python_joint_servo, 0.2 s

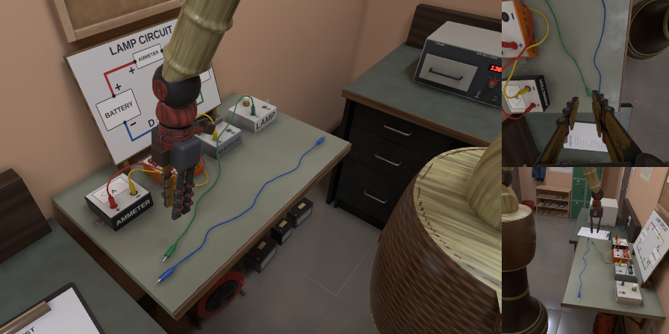R joints -21 33 25 93 19 23 -86, 582 249 137, 5 16 -99, -100 1 -5, 28. Torso joints 377. Base. Camera 112 548 710, 48 -57 -66, -76 -64 0
arm.servo_j([-0.363, 0.580, 0.443, 1.620, 0.334, 0.410, -1.503])
arm.gripper.move(0.028)
torso.move(0.377)
base.move(0.000, 0.000, 0.000)

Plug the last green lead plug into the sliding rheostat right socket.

arm.servo_j([-0.428, 0.696, 0.416, 1.515, 0.166, 0.497, -1.570])
